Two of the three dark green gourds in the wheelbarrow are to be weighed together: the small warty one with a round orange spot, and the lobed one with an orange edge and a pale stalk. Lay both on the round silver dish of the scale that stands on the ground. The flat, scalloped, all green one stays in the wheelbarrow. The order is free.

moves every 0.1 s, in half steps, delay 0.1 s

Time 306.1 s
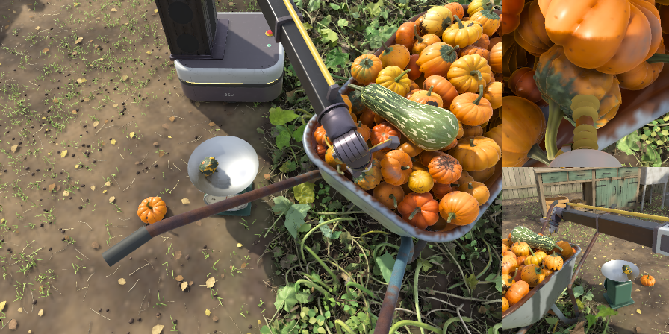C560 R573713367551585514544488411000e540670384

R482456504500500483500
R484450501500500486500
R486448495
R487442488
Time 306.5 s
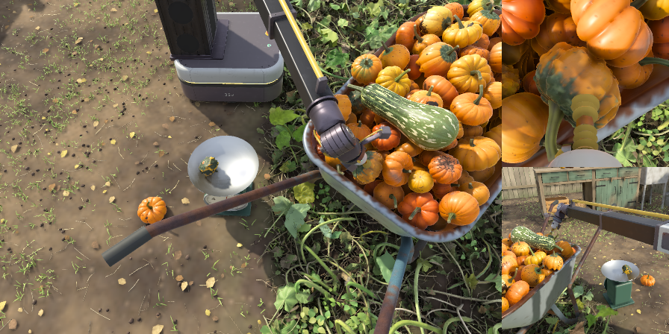C560 R570704367560579513543483411000e534664385

R488434489
R490432493
R492430497
R494438498
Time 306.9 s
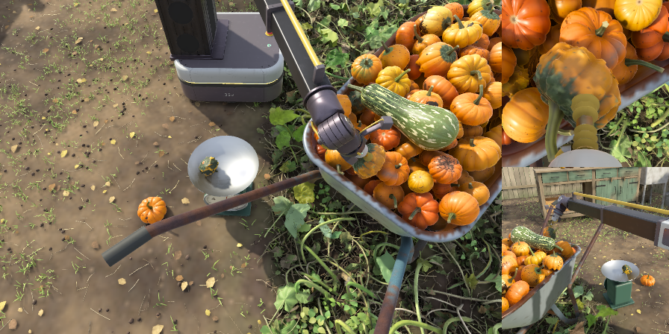C560 R568691366560579513543482411000e532652383

R497462500
R499482502
hold
hold
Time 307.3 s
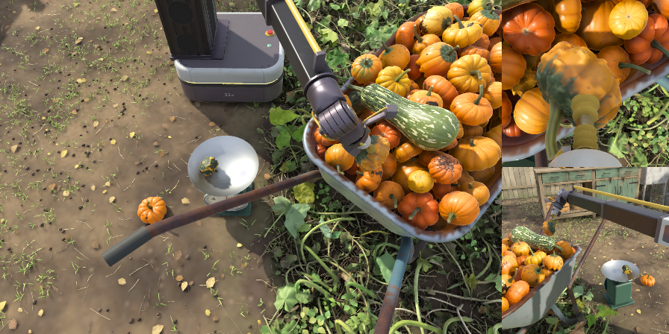C560 R567685366560579513542482411000e532647384

R475498511505510496500
R448496524511522495500
R426492535513530495500
R418492540515534496500
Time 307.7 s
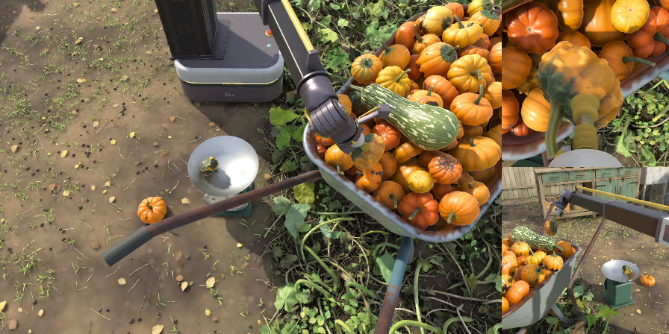C560 R560684369563577511533486407000e522648390

R412492541516534494500
R414494542518536496500
R414496542518536496500
R414500542516536494500
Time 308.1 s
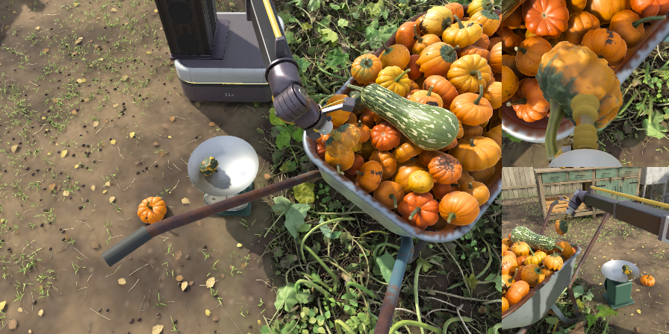C560 R543683377567574503508497400000e504648402

R413508543516534494500
R414514544518534496500
R421520542518536496500
R425526540516536494500
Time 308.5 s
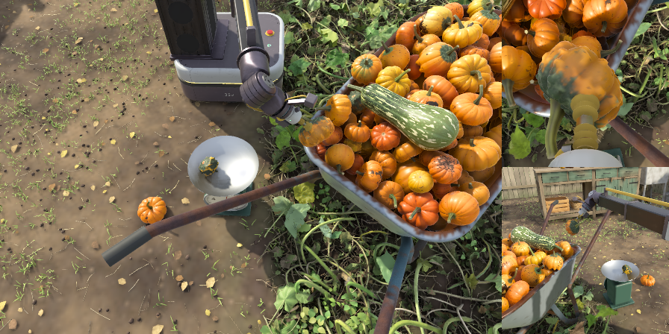C560 R525685387570572495483509402000e488652416

R431534539516536494500
R434538537516536494500
R439542537518536496500
R443544535517534497500
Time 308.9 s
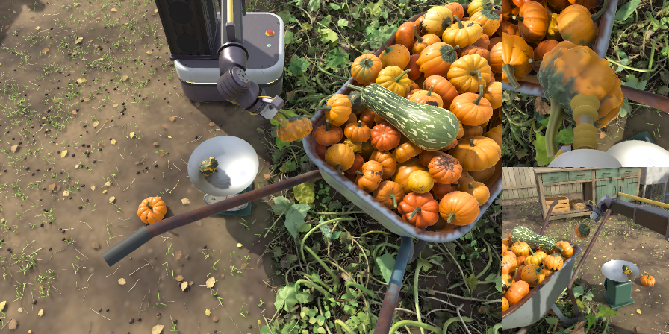C560 R511693395570570485459521411000e475659428

R447550536515534496500
R450552533516536494500
R451556534516536494500
R452558532518536496500
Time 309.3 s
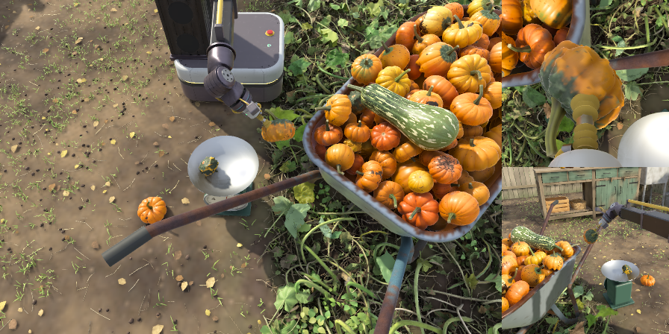C560 R500704402567570476439533428000e467669440

R452556532516534494500
R452558532516534494500
R452558532516536494500
R452558532518536496500
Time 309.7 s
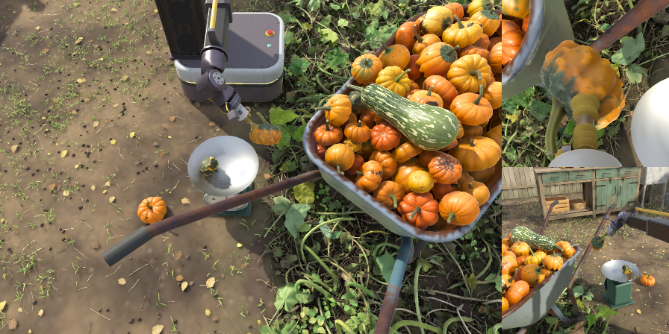C560 R490716409563571468425543449000e461679450

R454558531518536496500
R455560529518536496500
R457562529516534494500
R461566527515534496500
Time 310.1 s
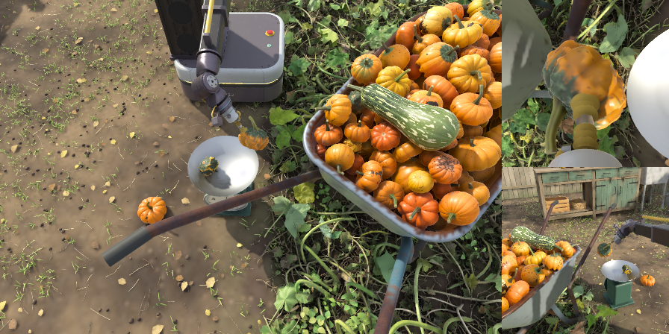C560 R481729415556573461417551476000e456689459

R464574523515534496500
R465578522515532496500
R466592517512526497500
R470602515511522498500
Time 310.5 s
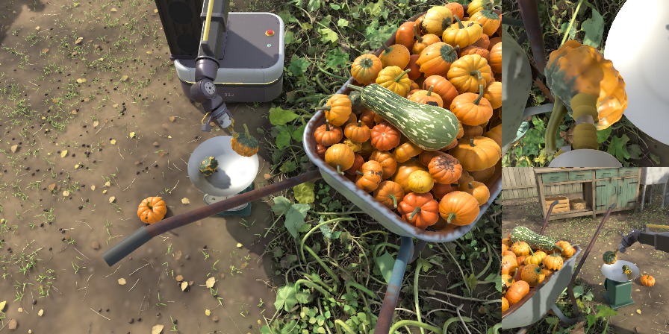C560 R473745420549576457416555502000e453703465

R476602510510518497500
R483594507510516497500
R488578503507514497500
R493560503504512498500
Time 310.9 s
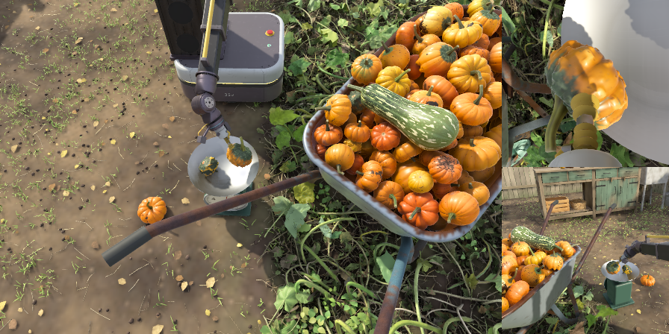C560 R469766422544578456418555516000e451719466

R496542502503508500500
R497528500503504500500
R500516500
hold
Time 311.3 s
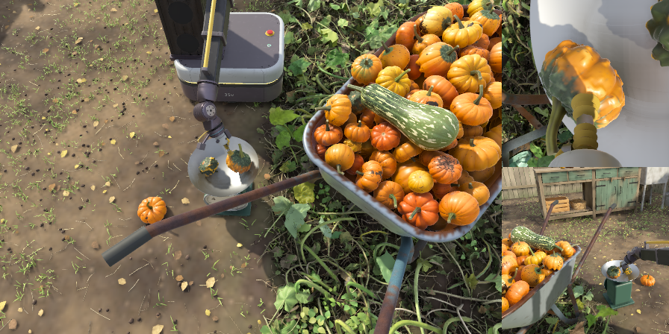C560 R467773422543579455420556522000e450725466

R506504499500500500500
hold
hold
hold
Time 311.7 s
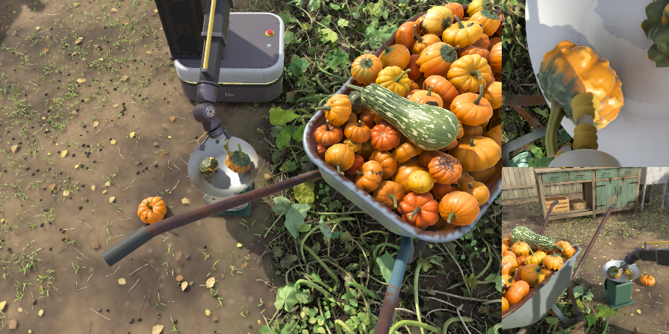C560 R467774422542579455420556522000e450725466

hold
R502500501500500500530
R498496503
R493484507
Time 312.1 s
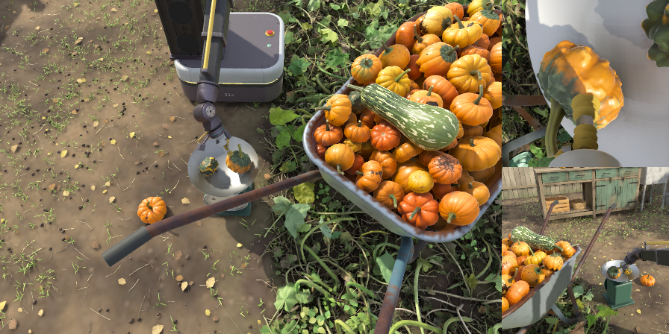C560 R467774422542579455420556522000e450725466

R487472511
R479454519
R474438523500498500500
R478416517500494503500
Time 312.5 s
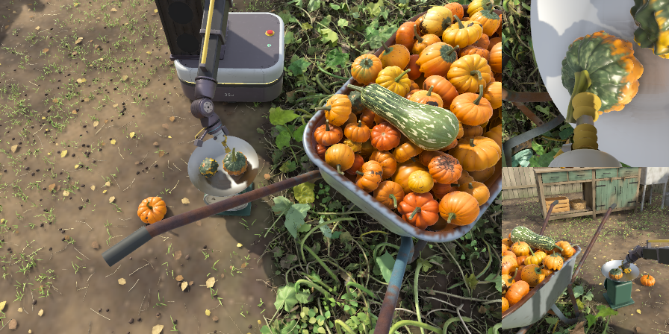C560 R464767425543579455420556522040e447717470

R488402506503490507500
R505392493503488510500
R516392487503486510500
R527392483502484511500
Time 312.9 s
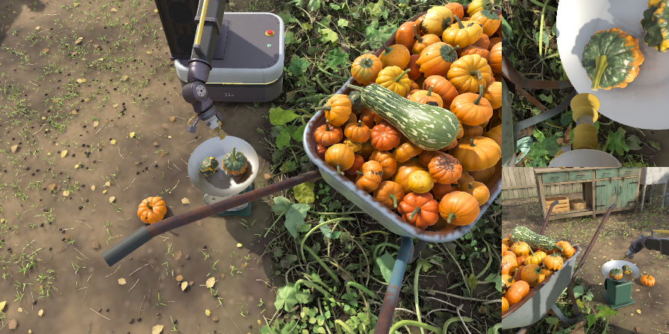C560 R463746426542582460416551517040e447697468

R537396480502482511500
R550404479503478512500
R554414480503478512500
R538448488501486508500
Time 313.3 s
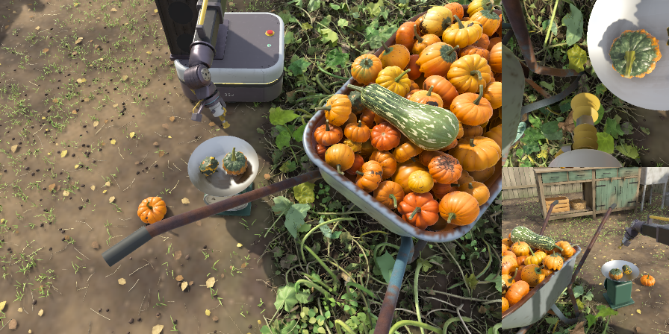C560 R471725422539586467410543506040e456678461

R515480496
R501498498
hold
hold
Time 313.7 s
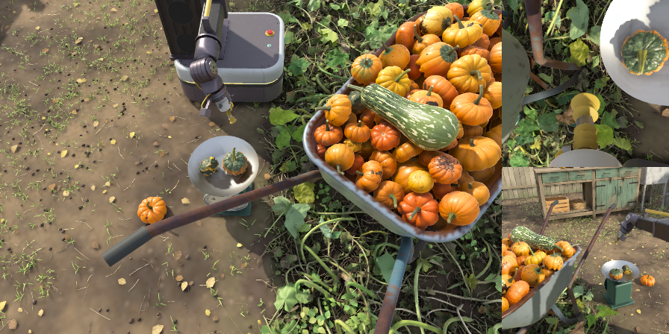C560 R474721420538587469409541502040e458675460

hold
R521480495501492506500
R543458489503484510500
R562440483502476514500
R568434480504474515500
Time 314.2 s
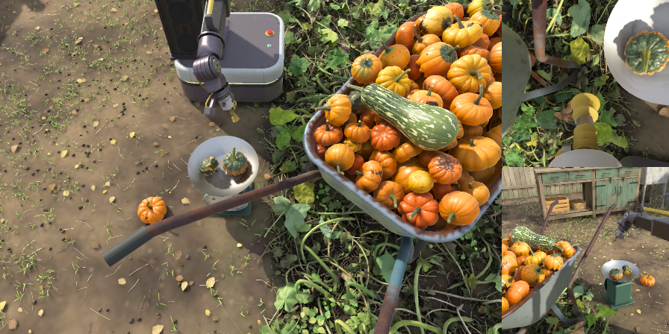C560 R480715419537589473407537496040e465668456

R574430479503472517500
R577426479503472517500
R578424477503472517500
R578426477503472517500
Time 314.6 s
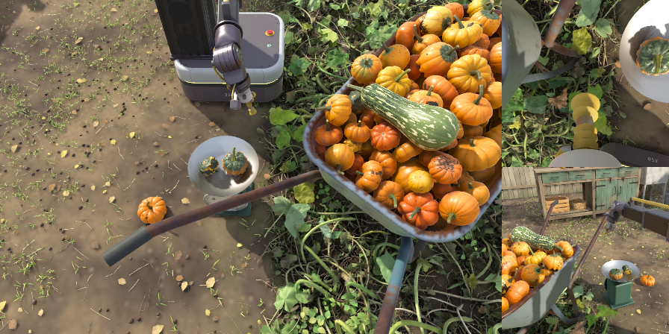C560 R495700414530594482406526478040e482653447

R578428477503470517500
R579430478503470517500
R585436477503472517500
R589444478503472517500
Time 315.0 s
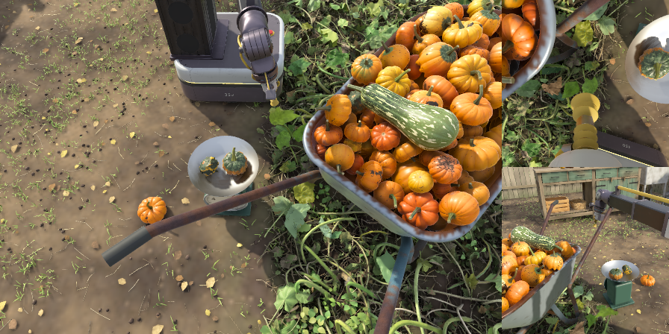C560 R512685409521597489410515459040e500639438

R595452477506476516500
R597462478506480516500
R602472477506486516500
R606482479504488515500
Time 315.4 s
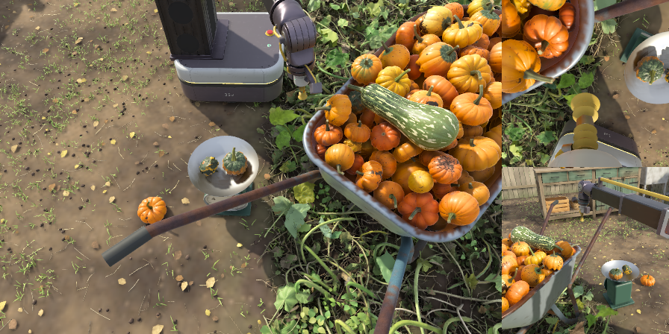C560 R531676404510599495417506445040e523630430

R606496479504490515500
R607504481507490515500
R609512482507490515500
R606520482504490515500
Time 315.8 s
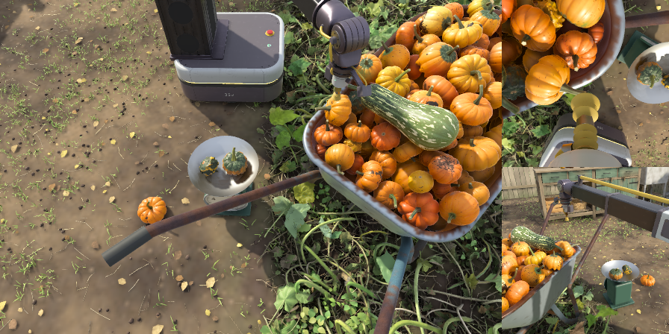C560 R554675400500600500421500439040e548630422

R593540487503492512500
R577562491503494510500
R550580499
R528582505
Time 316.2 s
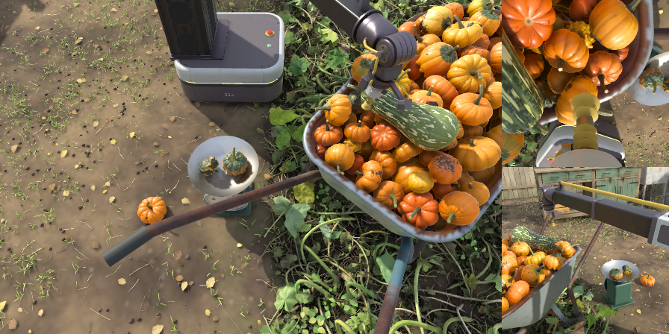C560 R572685397491600502425495435040e566641419

R510574507500500500500
R504558505
R499532504
R499510502
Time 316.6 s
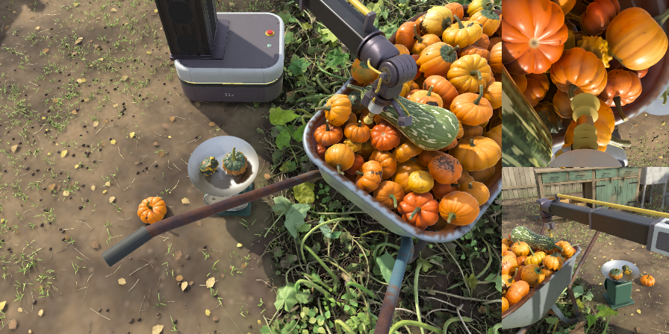C560 R574699398491600502425494435040e568652420

hold
hold
R497516500500500497460
R496532499
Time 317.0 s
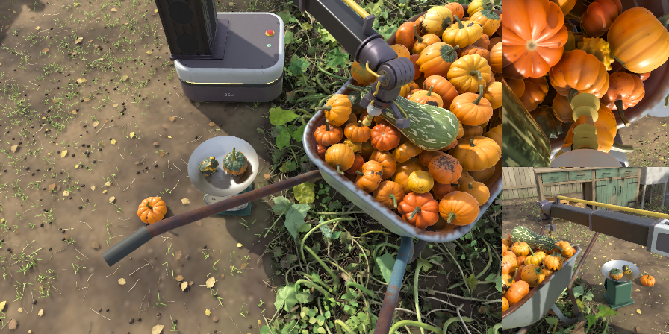C560 R574701398491600502425495435040e567653420

R496544499498500496500
R496542499
R496536499497500498500
R496526499497500498500
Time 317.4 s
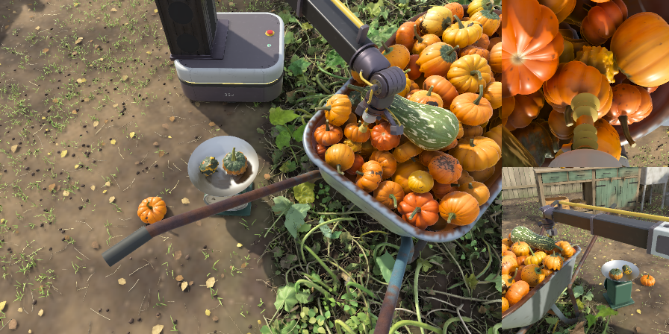C560 R573709398493600501424495435000e565660421

R498514499
hold
R498494499
R496484499500498500500
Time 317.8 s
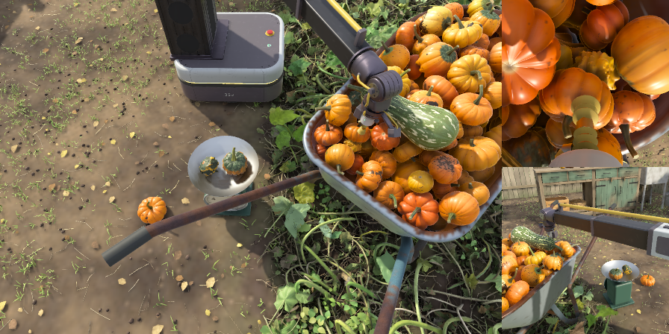C560 R573710398494600500424495435000e565661421

R492472497498496499500
R490464493497496498500
R493460485491490496500
R498462479485484494500
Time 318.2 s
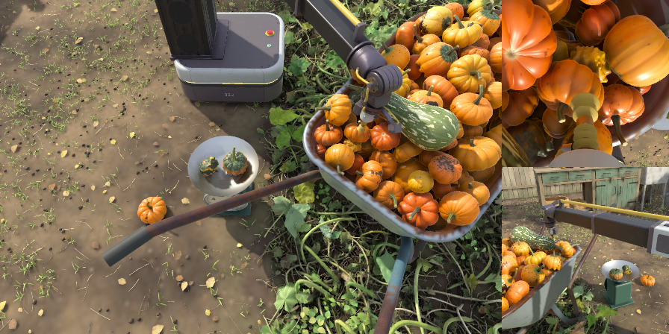C560 R571704396496600497427495432000e563655421

R504468471480478490500
R506476467478474489500
R508482461475472490500
R509488460475472490500
